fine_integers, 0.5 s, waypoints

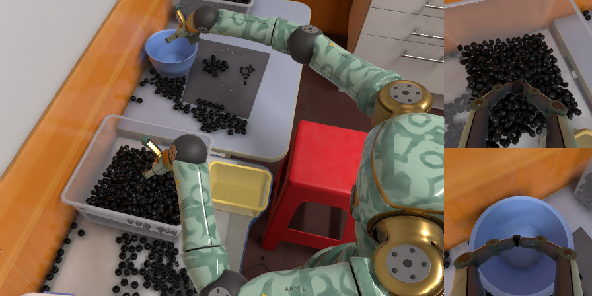R 614 -463 859, 64 -34 -69, -47 -88 0, 3, tips 0 -8 84, 0 6 84. L 529 -23 865, 57 -23 -79, -38 -93 0, 5, tips 0 8 97, 0 -8 97. Camera 290 451 1604, 11 -60 -79, -97 -22 3
61407,-46267,85908,26382,-6645,11408,317,0,-802,8362,0,606,8445,52879,-2321,86527,28076,-5504,9627,525,0,788,9676,0,-827,9669

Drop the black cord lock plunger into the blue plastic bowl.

62475,-46942,82031,26335,-6650,11458,0,0,-473,8178,0,44,8120,53230,-2546,83519,28053,-5476,9635,0,0,127,9372,0,54,9296
